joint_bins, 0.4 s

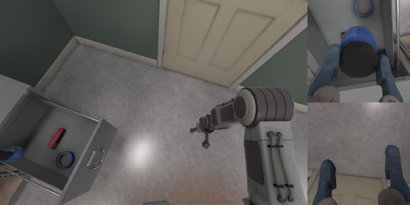R joints 109 4 -6 109 -4 -1 -6, 324 -260 307, 0 0 -100, 0 100 0, 72. L joints 144 51 -31 79 17 -41 -33, 281 592 449, 0 0 -100, -57 82 0, 49. Torso joints 393. Base. Camera 216 -5 1042, 36 -3 -93, -9 -100 0

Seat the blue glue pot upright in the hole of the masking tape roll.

126 128 128 127 128 128 128 255 126 129 129 128 127 129 129 143 99 128 128 128
